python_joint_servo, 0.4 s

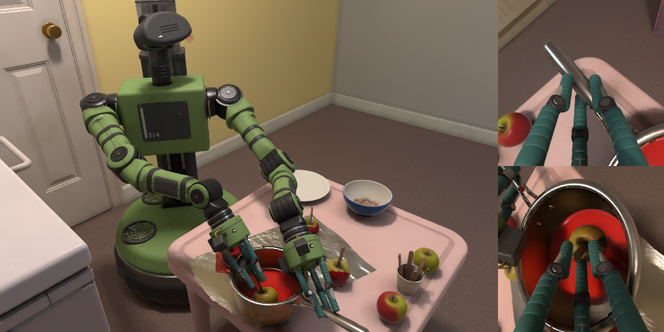R joints 76 -19 -70 38 -135 48 37, 666 214 526, 60 43 -67, 44 -88 -17, 22. L joints 58 26 -34 58 15 -48 -143, 789 339 550, 86 18 -47, 25 -96 8, 23. Torso joints 277. Camera 1267 128 1169, -86 11 -50, 14 99 -2
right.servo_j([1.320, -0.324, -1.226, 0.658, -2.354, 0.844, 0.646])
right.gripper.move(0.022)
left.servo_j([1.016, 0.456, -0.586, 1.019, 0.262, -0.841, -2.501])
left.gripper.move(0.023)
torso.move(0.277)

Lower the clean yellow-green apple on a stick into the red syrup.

right.servo_j([1.370, -0.201, -1.211, 0.948, -2.361, 1.024, 0.759])
right.gripper.move(0.033)
left.servo_j([1.019, 0.454, -0.587, 1.014, 0.267, -0.846, -2.504])
left.gripper.move(0.018)
